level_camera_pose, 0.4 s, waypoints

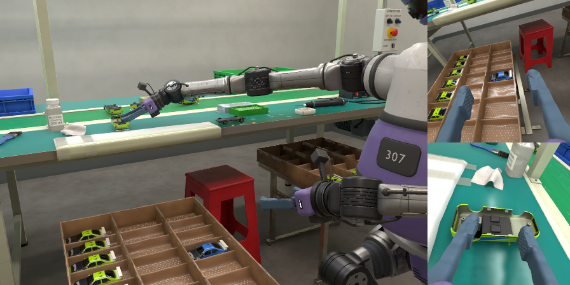R -335 288 1380, -88 44 -18, -20 0 98, 57. L 145 344 755, -49 35 80, 85 0 52, 78. Camera 1074, -1 27 96, 100 2 0
R416572595412544482480500598057 L536586439451535580585500552078

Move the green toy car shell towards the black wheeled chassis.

R416572595412545483480500598042
